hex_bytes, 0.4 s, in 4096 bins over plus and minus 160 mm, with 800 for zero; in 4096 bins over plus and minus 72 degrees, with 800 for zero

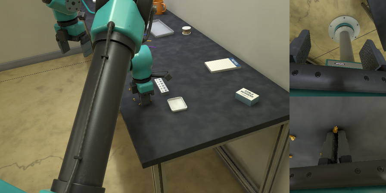R -61 593 789, -1 100 0, 35 0 -94, 7. L -292 375 840, 0 100 0, 89 0 -45, 94. Camera 605, -6 59 81, 99 10 0

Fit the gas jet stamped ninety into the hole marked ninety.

7F67F87A180880A7FDF10800800800800800800000
